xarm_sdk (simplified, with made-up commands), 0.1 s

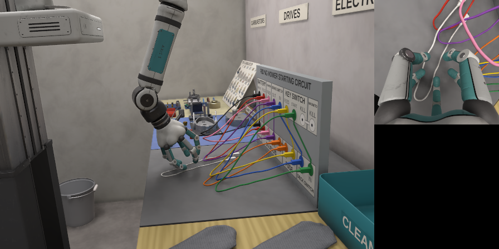R 418 69 38, 48 15 -87, 4 -99 -16, 54, tips 0 -35 147, 33 -10 147, 21 28 147, -21 29 147, -34 -11 146. Base. Camera 375 -941 416, 4 97 -25, 100 -6 -6
arm.set_servo_cartesian([417.6, 68.5, 38.3, -169.8, -28.4, -2.7])
arm.set_gripper_position(292)
arm.move_thumb(0.0, -34.8, 146.5)
arm.move_index(32.8, -10.4, 146.8)
arm.move_middle(20.5, 28.5, 146.8)
arm.move_ring(-20.9, 28.7, 146.6)
arm.move_little(-33.9, -10.9, 146.2)
base.move(0.0, 0.0, 0.0)

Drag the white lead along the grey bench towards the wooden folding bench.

arm.set_servo_cartesian([415.2, 68.2, 32.6, -169.8, -28.4, -2.7])
arm.set_gripper_position(251)
arm.move_thumb(0.0, -31.4, 146.1)
arm.move_index(28.3, -9.1, 145.8)
arm.move_middle(17.9, 24.4, 145.8)
arm.move_ring(-17.9, 24.7, 145.6)
arm.move_little(-30.8, -10.1, 146.3)
base.move(0.2, 0.0, 0.0)
